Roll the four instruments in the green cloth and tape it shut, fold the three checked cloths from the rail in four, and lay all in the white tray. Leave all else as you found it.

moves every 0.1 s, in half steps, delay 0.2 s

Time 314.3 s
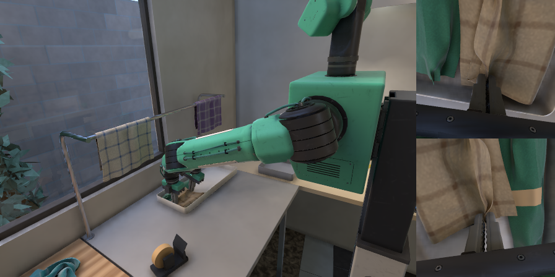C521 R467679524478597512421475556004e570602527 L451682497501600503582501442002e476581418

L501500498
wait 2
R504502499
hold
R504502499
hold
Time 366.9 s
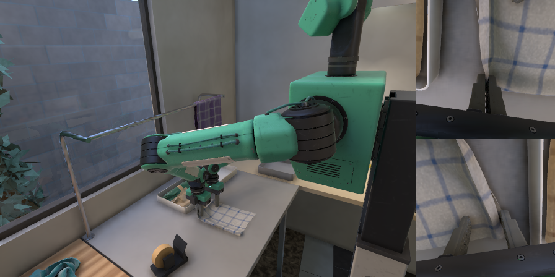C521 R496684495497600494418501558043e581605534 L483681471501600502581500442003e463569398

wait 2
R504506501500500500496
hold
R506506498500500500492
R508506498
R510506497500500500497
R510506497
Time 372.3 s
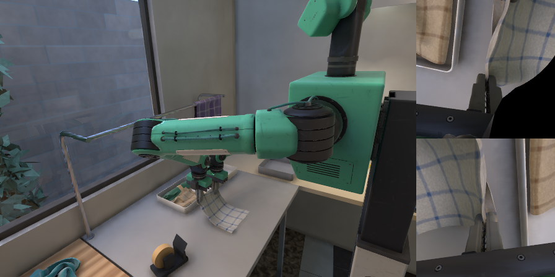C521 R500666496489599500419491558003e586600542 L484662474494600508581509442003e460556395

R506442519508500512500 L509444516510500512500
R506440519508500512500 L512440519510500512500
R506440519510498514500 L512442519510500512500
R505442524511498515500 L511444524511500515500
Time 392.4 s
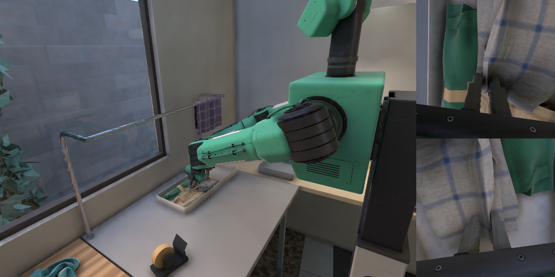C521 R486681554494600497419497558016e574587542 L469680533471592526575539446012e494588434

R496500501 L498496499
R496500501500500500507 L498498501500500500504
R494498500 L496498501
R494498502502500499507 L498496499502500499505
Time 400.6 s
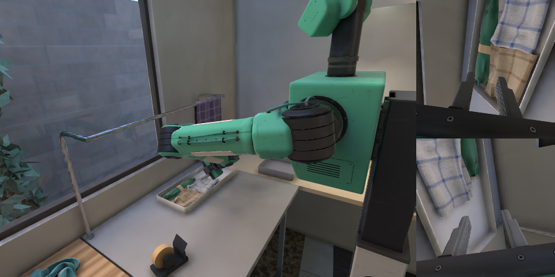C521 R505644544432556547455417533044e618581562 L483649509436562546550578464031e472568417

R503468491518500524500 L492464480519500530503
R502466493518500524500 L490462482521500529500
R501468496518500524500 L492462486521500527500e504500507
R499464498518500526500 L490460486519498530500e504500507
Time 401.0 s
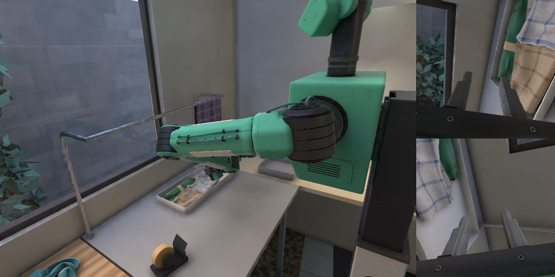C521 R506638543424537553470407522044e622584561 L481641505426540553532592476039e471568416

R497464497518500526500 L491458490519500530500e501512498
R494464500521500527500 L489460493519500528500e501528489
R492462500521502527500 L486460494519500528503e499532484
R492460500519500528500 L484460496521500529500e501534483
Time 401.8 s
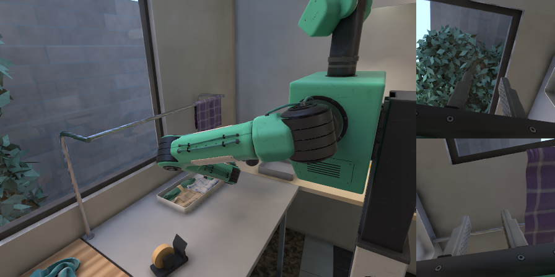C521 R504623544419489558509401494044e621591558 L476624503419490558492599506039e471575412

R488460502519500528500 L486462502519500528500e505526490
R490462503518500526500 L486462502518500526500e505526490
R492468502515500523500 L489468499515500523500e505526490
R496476499511500515500 L493478498512502517500e503522491
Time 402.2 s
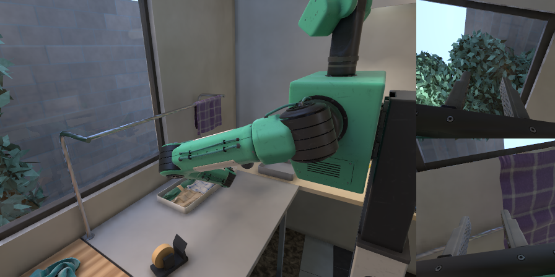C521 R501614546424465554529406480044e617593556 L473616504423465554472594520043e472581410

R498484499507500508500 L498486499507502510500e504518493
hold
hold
hold
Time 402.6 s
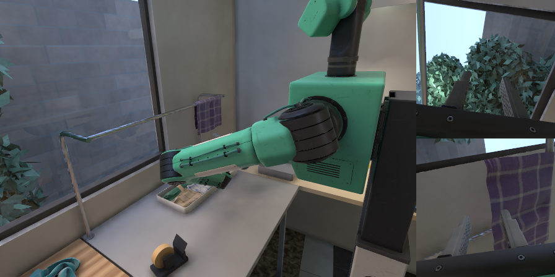C521 R500610546428453551538412473044e615594555 L471612505428453551462588527043e473586408

hold
hold
R499498496
hold
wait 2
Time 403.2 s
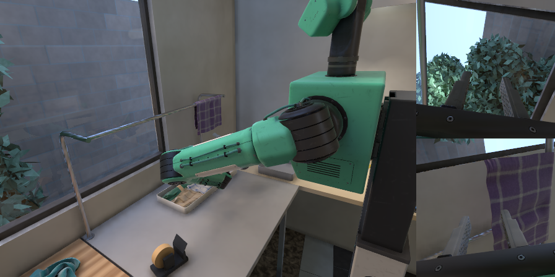C521 R500610546428453551538412473044e614594555 L471612505428453552462588527043e473586408

B500496500
B500485500
R502498499501500502500 L502500499 B500469500
B500456501
B500447501
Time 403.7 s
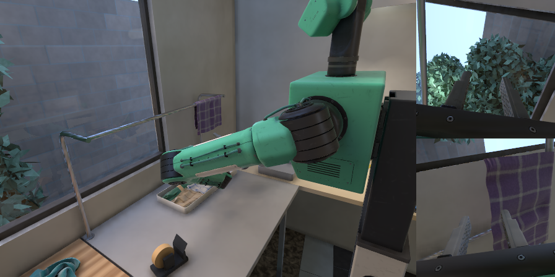C521 R501610546428453551538412473044e616594557 L472612505428453552462588527043e474586410

B500445500
B500450500
B500461500
B500475500
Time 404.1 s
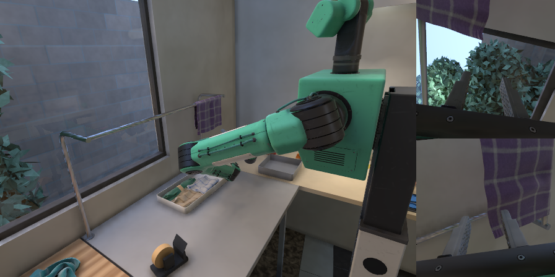C521 R512610563428453551539412473044e628594574 L483612521428453552462588527043e487586427

hold
hold
hold
hold
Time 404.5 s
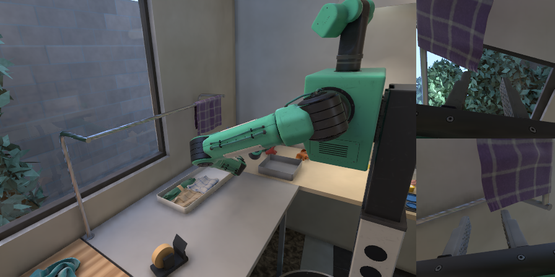C521 R521610575428453551539412473044e634594584 L492612534428453551462588527043e493586436

hold
hold
hold
hold
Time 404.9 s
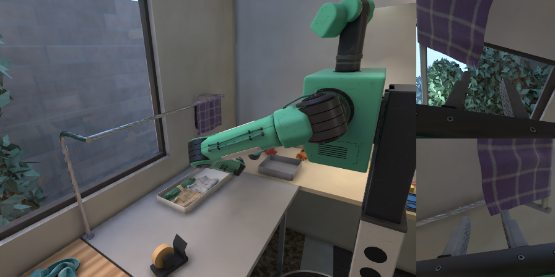C521 R520610574428453551539412473044e634594584 L491612532428453551462588527043e493586436

R499494496 L499494496
R498492499502502501503 L499490498503502503503e502510493
R495486504504506505500 L496484501504502505500e501514489
R490480503506508506500 L492480502504502507505e500508492
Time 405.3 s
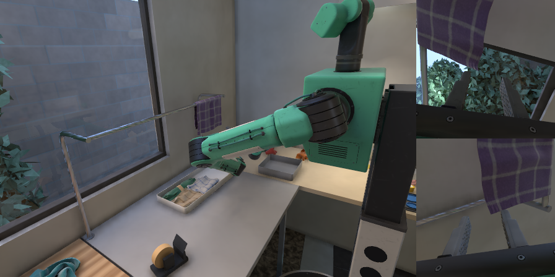C521 R520610574428453551539412473044e634594584 L491612533428453551462588527043e493586436

R487476506509510508500 L490474503507504508500
R486474508509512510505 L492470502509504510500
R485472507507512510500 L492468502509504510500
R487472506507510510500 L491468505509504510504e498496501
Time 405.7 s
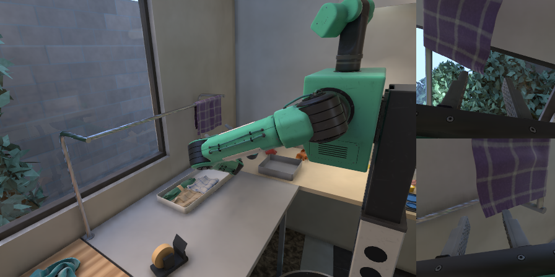C521 R518607576433447553541415467047e631595583 L490608534432448551458585531050e493587434

R488474508507508508500 L489470505507502508500e499500498
R486474510506508506500 L487474506504502507500e499496502
R485474511 L486476508504502505500
R485478511501502502494 L484478509502500501492
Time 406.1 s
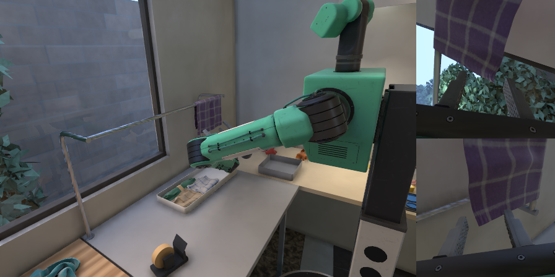C521 R515602578441440555544420459052e626596581 L488602536436440549453580537054e492586434

R488480510 L490478507500500500500
R494482506500500500488 L493480504500500500494
R498486501 L498486501
R501492498 L501492498
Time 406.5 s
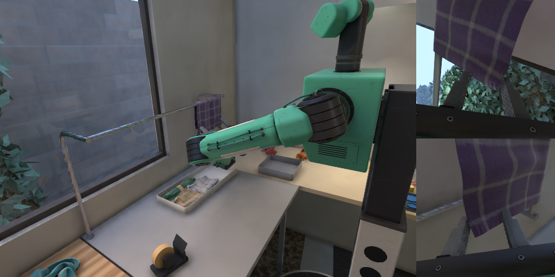C521 R512597581444438555544421457046e623595581 L485598538438438549452579539046e492584435

hold
R501496498
hold
hold
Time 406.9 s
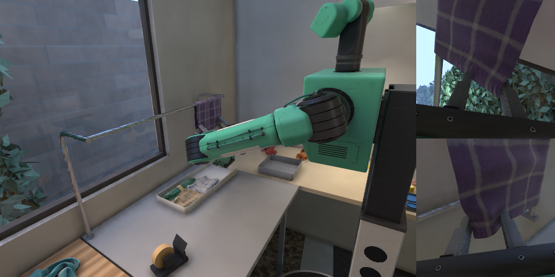C521 R512595581444438555544421457040e624594581 L484595538438438549452579538040e491583435

hold
hold
hold
R503496497
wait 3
R499496498502500499497 L503498495
R499494498502500499490 L503498495500500500492
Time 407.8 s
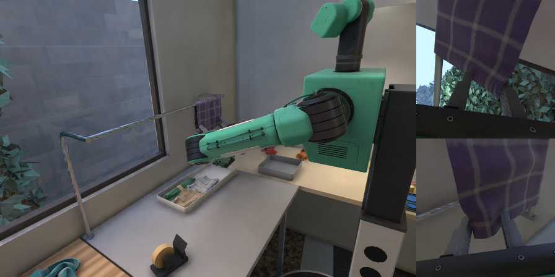C521 R512595581444438555544421457040e624594582 L484596538438438549452579538040e491583435

R498494501500500500500
R498496501500500500492 L501500498500500500490
R498498501 L501502498
R496502501500500500492 L499504498500500500492
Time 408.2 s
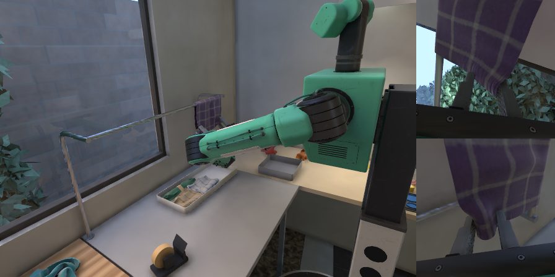C521 R511595582444438555544421457022e624594582 L484596538438439549452579538024e491583434

R496504501 L498504501
R498504501500500500494 L496504501500500500492
R498504501 L496504501
R498504501500500500495 L496504499501500502495
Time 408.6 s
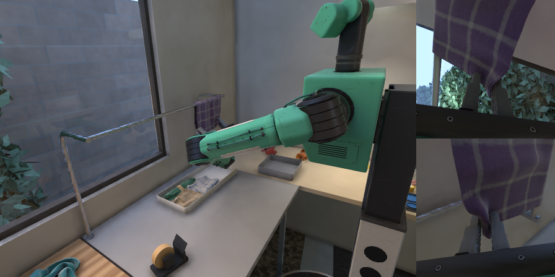C521 R511595583444438555544421457007e623594581 L484597539438439549452579538006e492583435

R498504499 L498504499
R498502501 L498504499
hold
R501498498
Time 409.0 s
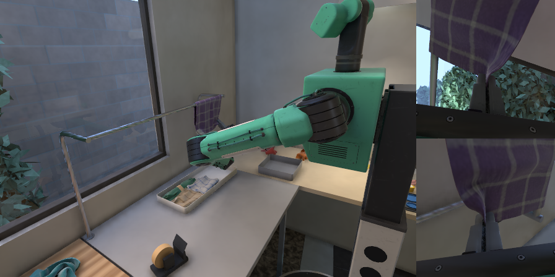C521 R510597583444438555544421457003e623594581 L483598539438438549452579538002e492584435

hold
hold
R499500498
Re491496499
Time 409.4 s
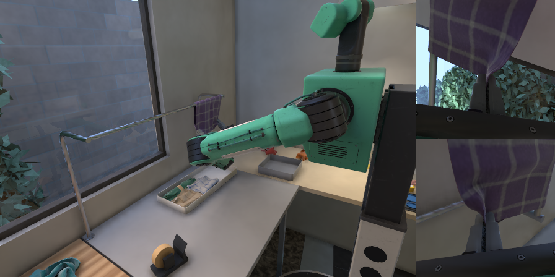C521 R510597583444438555544421457003e622595581 L483599539438438549452579538002e492585435

hold
hold
hold
L501498498
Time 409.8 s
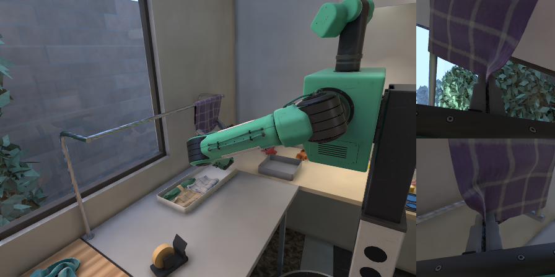C521 R510597584444438555544421457003e622594581 L483599539438438549452579538002e492584435

hold
hold
R506496494499496498500 L503496497499500498500
R511494488497492497500 L508494493499498496500
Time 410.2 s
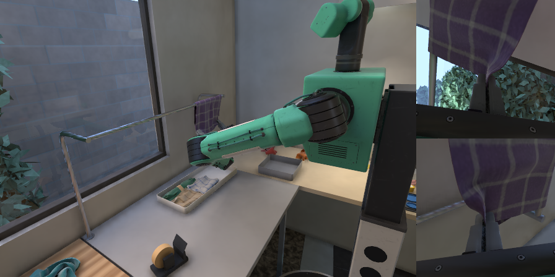C521 R510597583444438555544421457003e622594581 L483599539438438549452579538002e492584435

R522488483496486495500 L515490487496496493500
R534482475493480492500 L524482482493494490500e491488492
R546468467490482486500 L538466474490494486500e485480486
R553452461484488482500 L549450468486496481500e478472477
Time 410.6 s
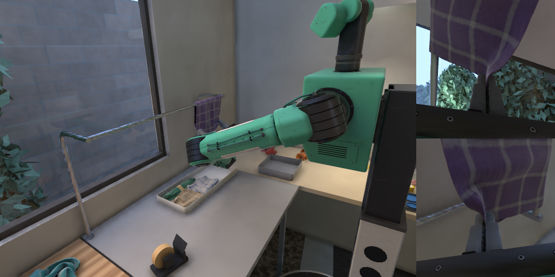C521 R513596581438442552544419462003e626592583 L485598538435442549454582535002e492584434

R550436460483494478500 L548438465483498478500e477466473
R543426464482498476500 L544428466482498476500e478462475
R537422470484500474500 L539424469484500474500e482462481
R532422476484500476500 L534422475484500474500e483460486
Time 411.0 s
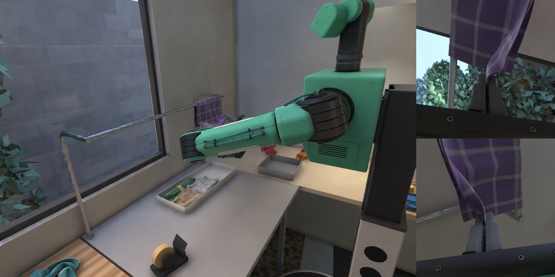C521 R523585573426458553534409476003e640584589 L494587532426458553466591524002e487578430

R528420477482500476500 L531420478484500476500e488460493
R528418477482500476500 L530420476482500476500e488456495
R528416477482500474500 L530418476482500476500e492458502
R528416477482502474500 L530416476482500476500e497458509
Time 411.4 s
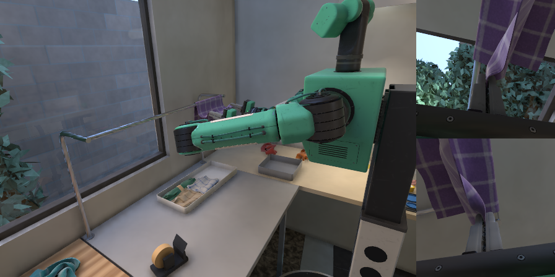C521 R530569568420480557517402488002e647573593 L501570527420481557484598512002e484569426

R527418477481502472500 L530416476484500474500e498458513
R527420477481500472500 L528420475483498472500e502458520
R527420477479500473500 L528420475481498472500e503458524
R528418477479500471500e484422503 L528418477479500473500e507456529
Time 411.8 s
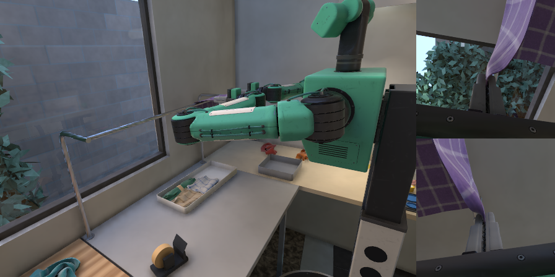C521 R536551564419503558497400502002e648559596 L508553522419504558503600498002e482560428

R527420473479500471500e480420498 L528418477481500472500e505428524
R527418473479500471500 L528418475481500470500
R527424473479500471500 L529424470481498470500e509358487
R527428473480498468500 L529428470481498470500e515344473
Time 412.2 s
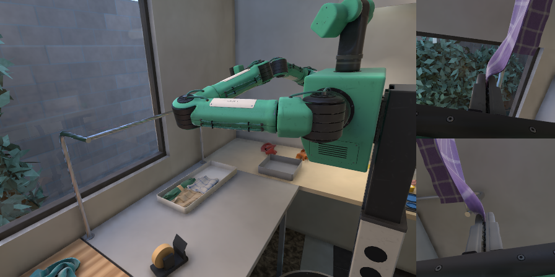C521 R542534559422528555477404516002e645543596 L514535517422529556524596483002e484548434

R529432470480498468500 L532430467480496468500e521370473
R529436470481496470500 L536438468480496468500e525398480
R525446473481494470500e487444485 L536446466481494470500e527410479
R523456474481492470500e499442484 L539456465481492470500e527420479
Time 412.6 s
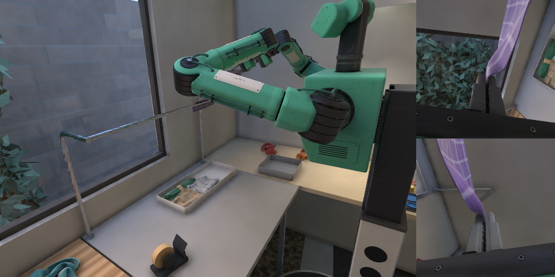C521 R549519554430553548456415530002e640528594 L520520511430553548544585470002e487519431

R517472472483486472500e506452486 L541474464484488469500e528430481
R509490474488482474500e507468489 L541490464487482472500e527442486
R500506479490478476500e499488496 L540504467490476476500e527452492
R495516483491474478500 L539516471491474478500e525462499
